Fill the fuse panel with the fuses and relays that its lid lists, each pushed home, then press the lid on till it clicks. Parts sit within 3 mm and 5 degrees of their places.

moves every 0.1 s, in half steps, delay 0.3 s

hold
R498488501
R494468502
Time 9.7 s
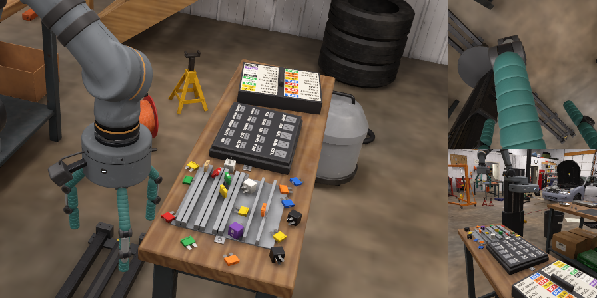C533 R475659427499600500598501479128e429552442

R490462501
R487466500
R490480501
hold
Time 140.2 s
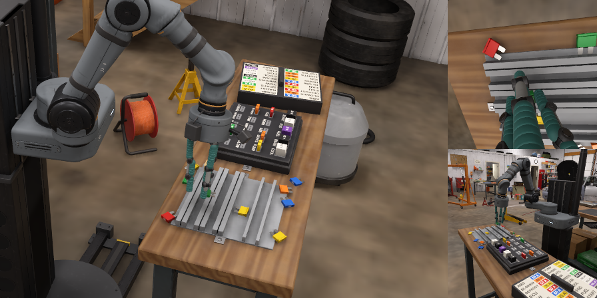C533 R510710533495598479453516587035e464604543

R526492605487416533500
R528494605488418537500
R526498601489422539500
R522508587492432536500
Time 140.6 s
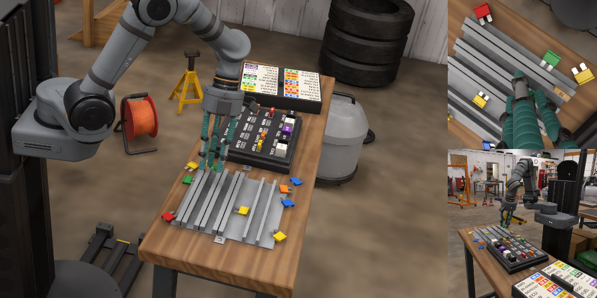C533 R515708553492594468412508546035e474607559

R516518568495446531500
R510524539497468518500
R504526513
R501516504
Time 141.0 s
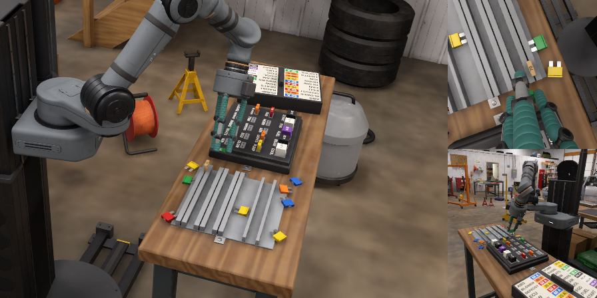C533 R521708577488588453403480486035e486612580

R502504508
R505492515
R505486515
R506484519
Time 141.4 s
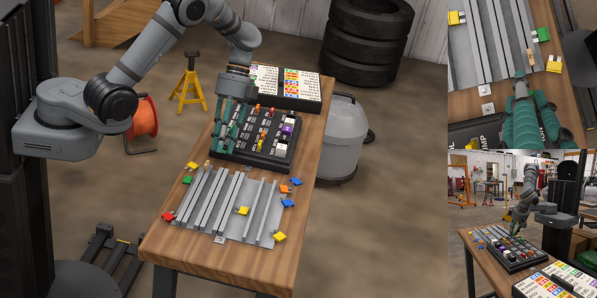C533 R522712580488586451406475478035e491616586

R504486522
R505490524
R505490524
R505476517502498499500
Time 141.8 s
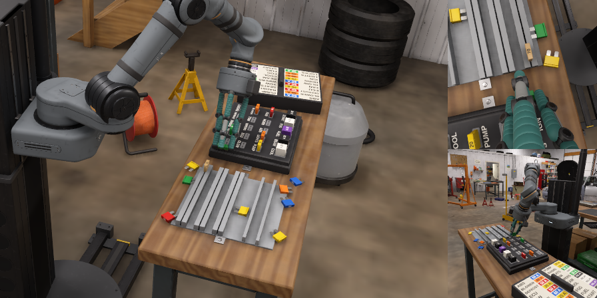C533 R523709584488587451406475478035e491616588

R505460517504492501490
R511454545511466503500
R519460576516440504500
R523476597516426504500
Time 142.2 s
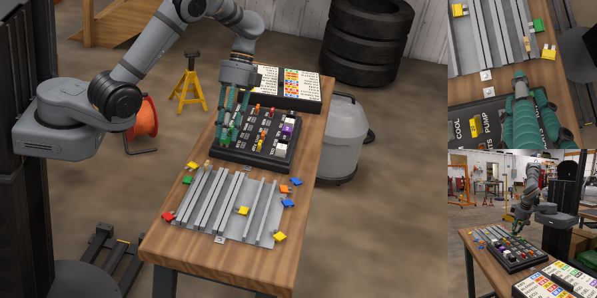C533 R524705588489587452406475476035e491615590

R528492605515420502500
R530502606512416498500
R528506605508416493500
R528510606503416491500
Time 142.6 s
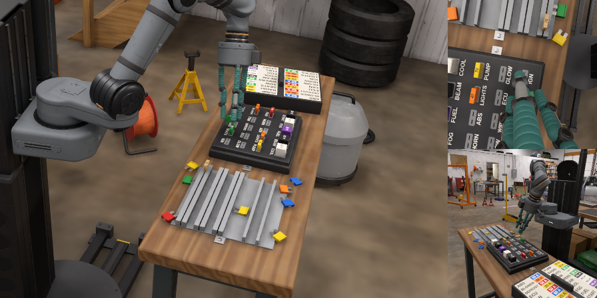C533 R528698602504591459422477441034e485611593

R526512605497418489500
R526516599492422486500
R523520589491432484500e488520529
R514522560494454487500
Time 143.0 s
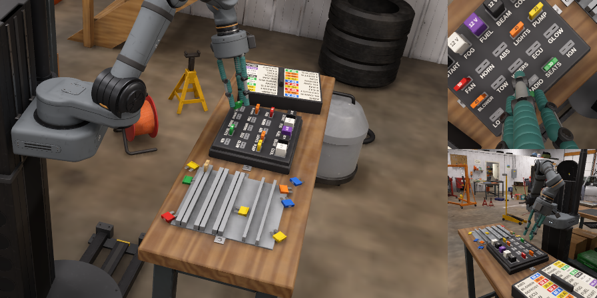C533 R535700628530592476479482404034e480611599

R509520531496474493500
R505512511499488498500
hold
hold
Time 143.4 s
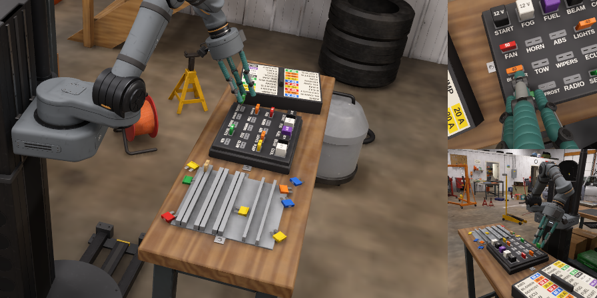C533 R538704643546588486518476405034e478614606

hold
R500502500
R499504498499500498500
R499506498
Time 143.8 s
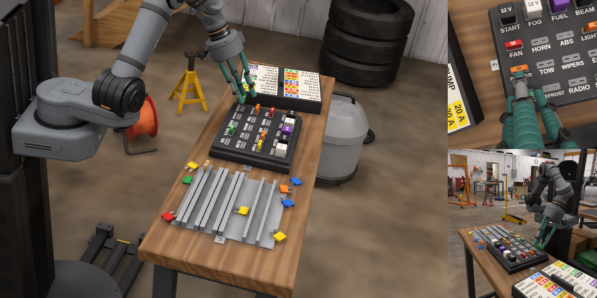C533 R539705645548587489523476406034e478615606

R499508498499500498500
R500510500
R500512500
R500512500
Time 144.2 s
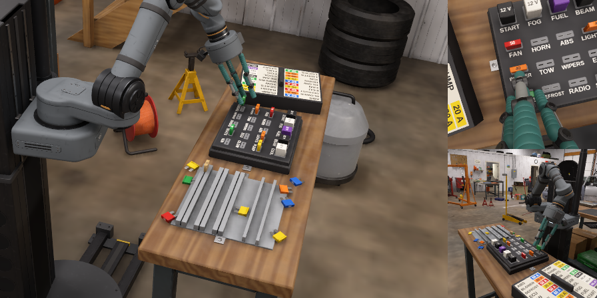C533 R539706645549587489522475406034e478615607

R500512500
R499512498
R501516498
R501518498
